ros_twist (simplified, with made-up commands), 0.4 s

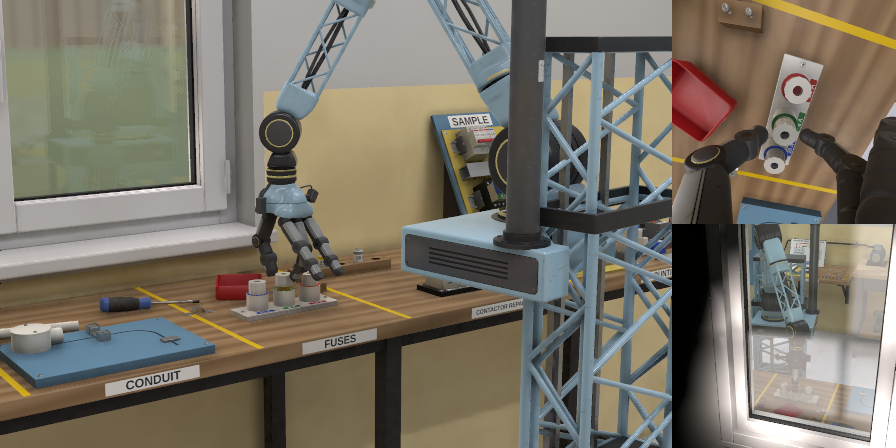R 532 199 86, 0 -1 -100, -100 -8 0, 42, tips 0 -34 176, 30 122 159, 0 32 178, -30 125 157. Camera -1004 1473 547, 72 -67 -18, -68 -73 0

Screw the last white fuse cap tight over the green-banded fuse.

twist: {linear: {x: 0.000, y: -0.001, z: -0.020}, angular: {x: 0.00, y: 0.02, z: 1.07}}
gripper: {position: 0.030}
thumb: {thumb_x: 0.000, thumb_y: 0.016, thumb_z: 0.001}
index: {index_x: 0.000, index_y: 0.000, index_z: 0.000}
middle: {middle_x: 0.000, middle_y: -0.017, middle_z: 0.000}
ring: {ring_x: 0.000, ring_y: 0.000, ring_z: 0.000}
